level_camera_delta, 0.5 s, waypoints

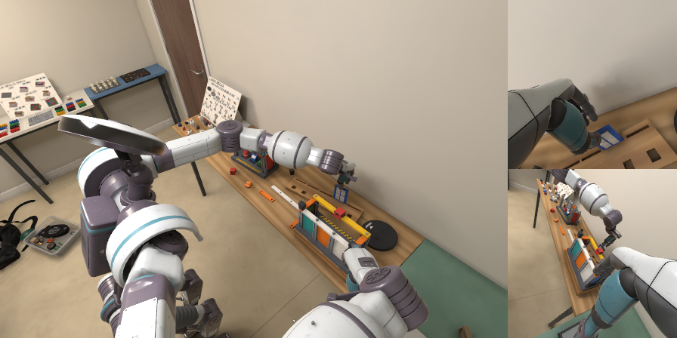R 182 721 296, 0 100 0, 13 0 99, 119, tips 21 -14 152, 30 130 154, 6 130 154. L 315 917 832, 2 100 4, -64 4 -77, 23, tips 21 -36 153, 30 -79 154, 6 -79 155. Camera 1065, -7 68 73, 99 11 0

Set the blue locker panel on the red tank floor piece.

R500500500t500500500i500500500m500500500 L500557500500499500500t500500500i500500500m500500500
